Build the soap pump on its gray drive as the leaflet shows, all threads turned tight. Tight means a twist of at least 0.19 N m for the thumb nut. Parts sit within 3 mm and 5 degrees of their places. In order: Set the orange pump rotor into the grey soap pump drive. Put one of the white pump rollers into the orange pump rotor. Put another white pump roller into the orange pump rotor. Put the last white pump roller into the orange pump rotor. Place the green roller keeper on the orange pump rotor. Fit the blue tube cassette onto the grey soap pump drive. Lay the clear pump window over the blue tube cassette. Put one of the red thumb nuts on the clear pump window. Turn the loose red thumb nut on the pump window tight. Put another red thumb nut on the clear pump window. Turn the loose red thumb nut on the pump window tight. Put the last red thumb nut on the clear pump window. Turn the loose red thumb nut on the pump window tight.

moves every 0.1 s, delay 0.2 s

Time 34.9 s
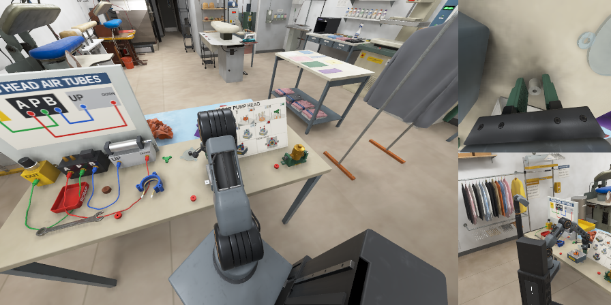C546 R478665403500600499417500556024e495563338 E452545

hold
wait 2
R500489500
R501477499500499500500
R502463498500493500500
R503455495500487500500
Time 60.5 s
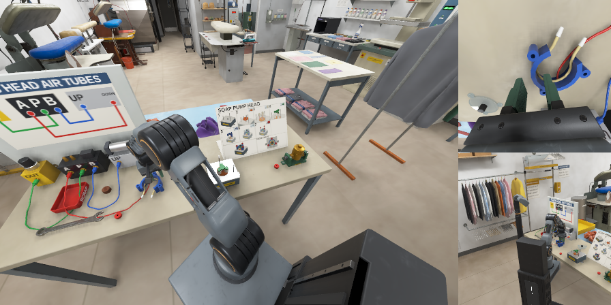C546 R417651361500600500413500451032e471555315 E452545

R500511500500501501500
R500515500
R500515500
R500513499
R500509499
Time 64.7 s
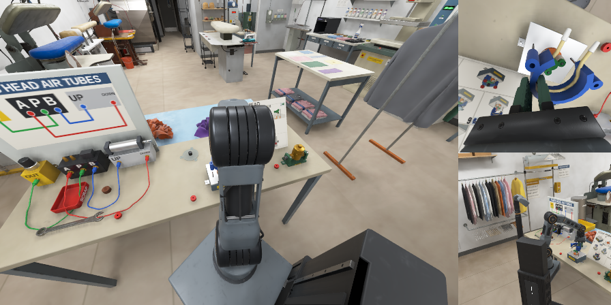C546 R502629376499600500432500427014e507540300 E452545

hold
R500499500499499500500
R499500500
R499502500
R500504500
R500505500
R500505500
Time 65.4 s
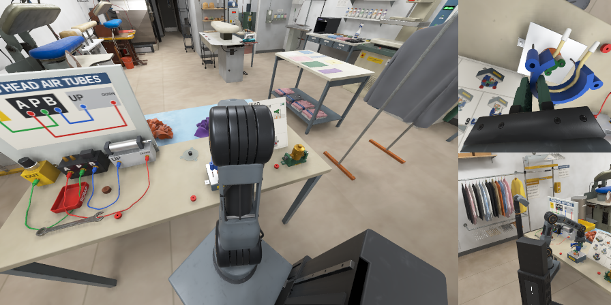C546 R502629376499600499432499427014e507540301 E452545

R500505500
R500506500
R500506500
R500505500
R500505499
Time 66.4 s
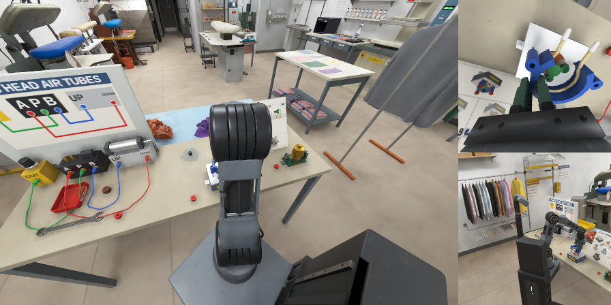C546 R502635376499600499432499427014e507541303 E452545

R500505500
R500506500
R500506500
R500505500
R500505500
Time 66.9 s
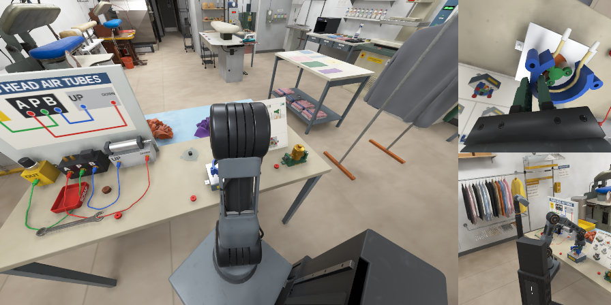C546 R502638376499600499432499427014e507541305 E452545

R500505499
R499505499
R499505500
R500505500
R500505500
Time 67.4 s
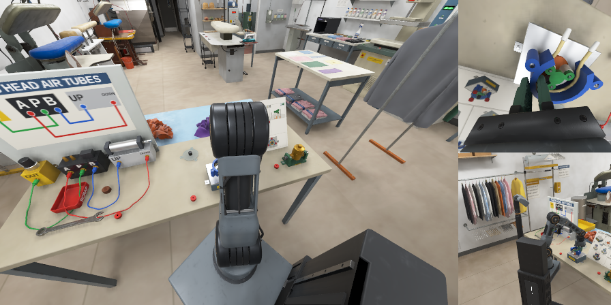C546 R502641375499600500432499427014e506542306 E452545

R500505500
R500505500
R500505500
R500503500
hold
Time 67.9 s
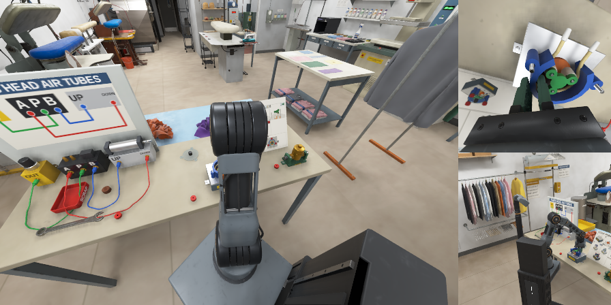C546 R502644375499600499432499427014e506542308 E452545

R500501500
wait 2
R500501500500500499510
R500501500500500499504
R500496500
R500486500
R492478505500500500500
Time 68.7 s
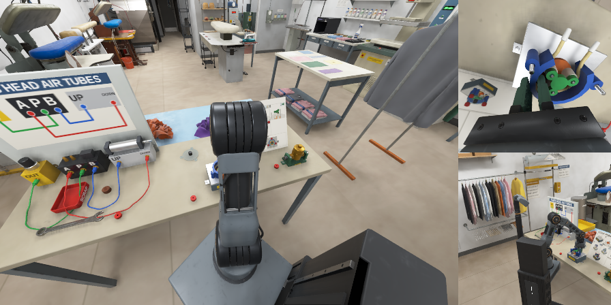C546 R502644376499600500432499427014e506542309 E452545

R478476514
R465482522500499500522
R458488527500498500500
R454492529500498500500
R453496529500498500500
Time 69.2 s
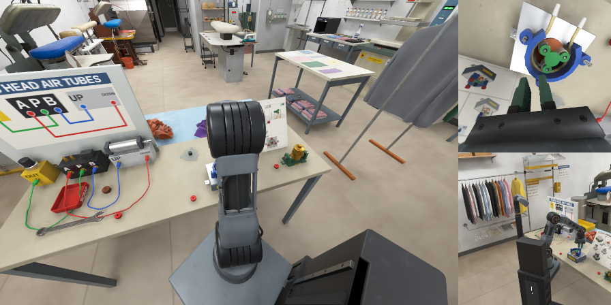C546 R494635381500600500433500426018e504542308 E452545

R453500530500498500500
R453504530500498501500
R454509529501498501500
R454513528501498500500
R457519527501498500500
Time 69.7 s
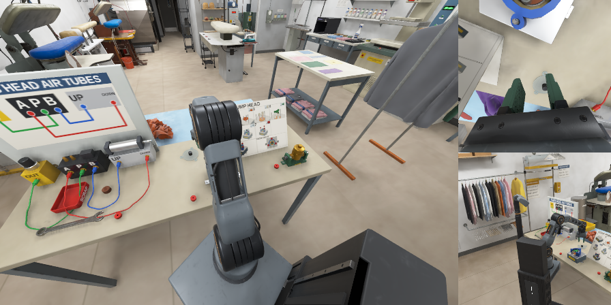C546 R470634396500600499435500424040e495550322 E452545

R461527525500498501500
R470532520500498501500
R479534514
R488530508
R495524504
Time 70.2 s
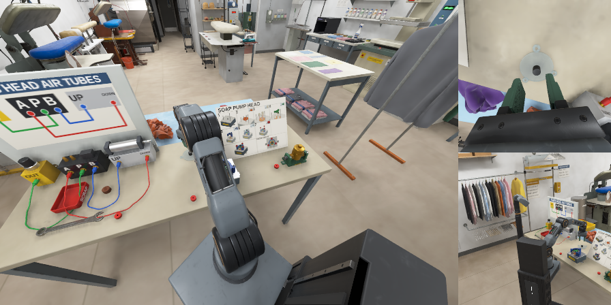C546 R449645409500600499438499421040e483566337 E452545

R498516502
hold
hold
hold
hold
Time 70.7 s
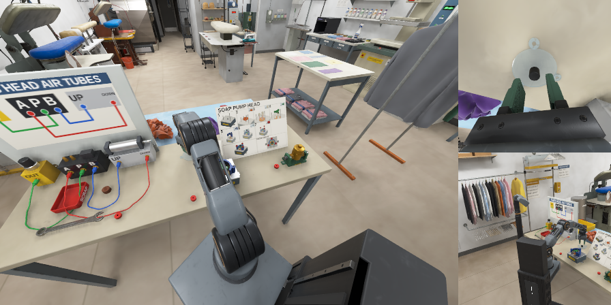C546 R446655411500600500438500421040e480573341 E452545

R501506499
R501513499
R501518499500499499500
R501518500
R500514500
R500511500
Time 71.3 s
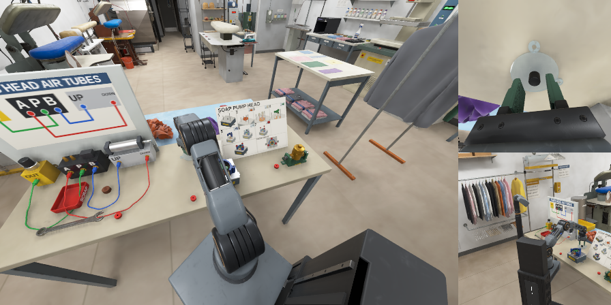C546 R446660411500600500439500421040e480574342 E452545

hold
hold
hold
R500500500500500500471
hold
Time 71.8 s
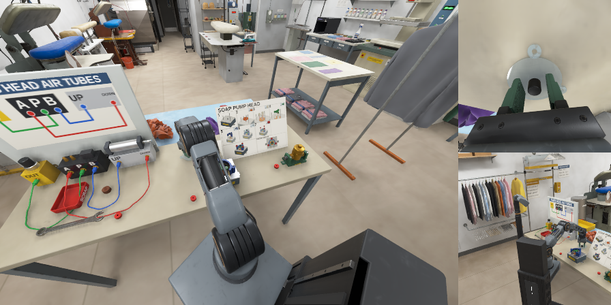C546 R446664411501600500439500421040e479576343 E452545

hold
hold
hold
hold
hold
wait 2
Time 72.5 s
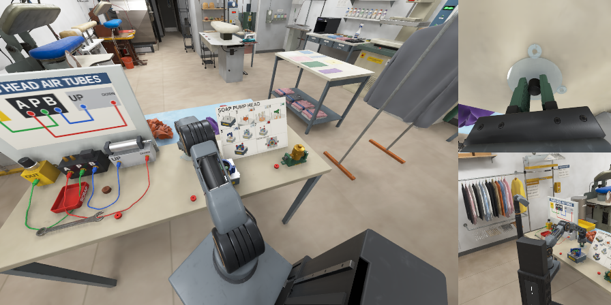C546 R446664411501600500439500421020e479576343 E452545

hold
R500489500
R501477499500502500500
R504464497500509500500
R508458493500518500500
R514457488500525500500
R520461483500529500500
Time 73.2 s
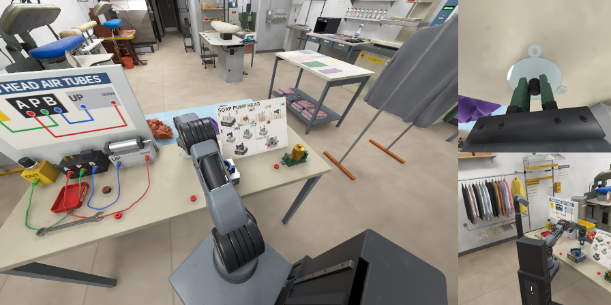C546 R447656411501600500435500424020e480572340 E452545

R525467480499531500500
R528471477499532500500
R531476474500532500500
R533481471500532500500
R534485470500532500500
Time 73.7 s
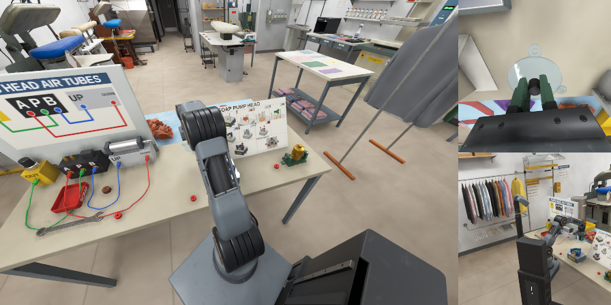C546 R457637402500600500406500466020e488557329 E452545

R535488470500532499500
R535492470499531499500
R536495470499531500500
R536498470500532500500
R536500469500531500500
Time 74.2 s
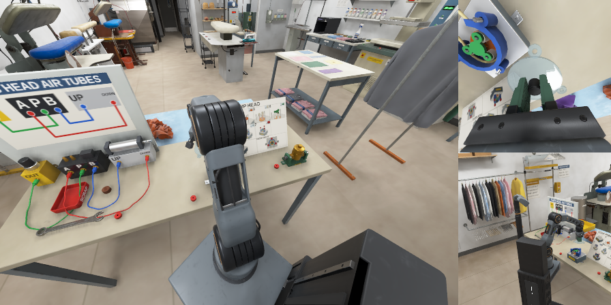C546 R474629386501600500403501522020e498545312 E452545

R533504471500525500500
R530507475500518499500
R521511483500510499500
R512512490
R505509496
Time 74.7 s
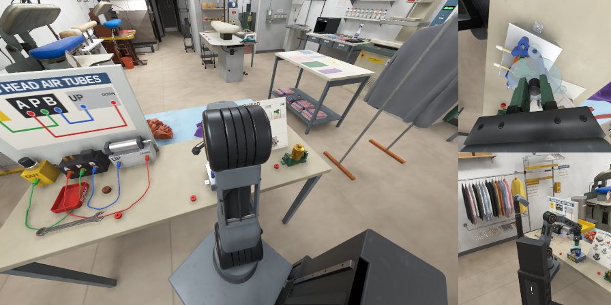C546 R492630371500600500424500565020e505539298 E452545

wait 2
R500500500
hold
R500501499499500500500
R500502499
R500503500
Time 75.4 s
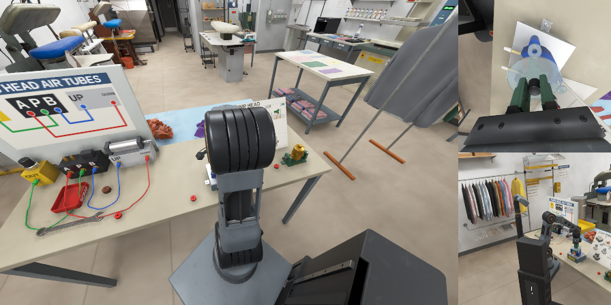C546 R495634368501600500426501567020e506539297 E452545

R500504500
R500505500
R500505500
R500504500
R500504500
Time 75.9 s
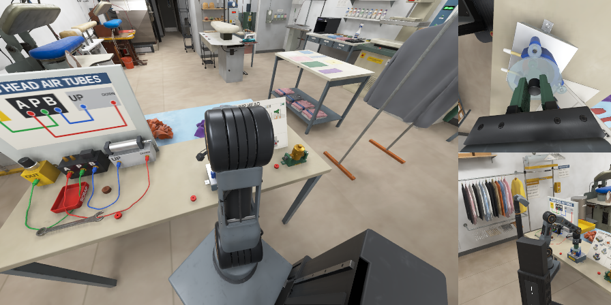C546 R495636368501600499426501567020e505539298 E452545

R500505500
R500505500
R500505500
R500504500
R500504500
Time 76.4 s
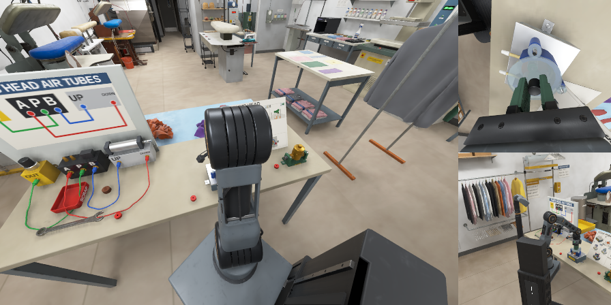C546 R495638368501600499426501567020e505540299 E452545

R500503500
hold
hold
R500500500500500500500
hold
hold
hold
R500500500500500500510
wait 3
